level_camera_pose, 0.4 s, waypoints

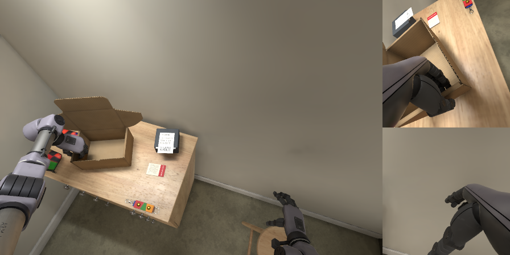R 324 790 107, -18 91 37, 41 -28 87, 96, tips 15 -12 123, 26 105 124, 5 106 125, -16 106 122, -40 102 103. L -548 826 348, -34 94 -3, -94 -34 -9, 15, tips 15 -30 124, 22 -60 126, 5 -60 126, -12 -61 122, -31 -59 110. Base. Camera 1765, 0 85 52, 100 0 0
R581698277482591537541472587096t500500500i500500500m500500500r500500500l500500500 L363706337466594497406466491015t500500500i500500500m500500500r500500500l500500500 B500500500

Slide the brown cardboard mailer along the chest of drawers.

R581697277482591538541472587096 L364706336466594498406466494008t500497500i500506499m500499500r500508500l501505500
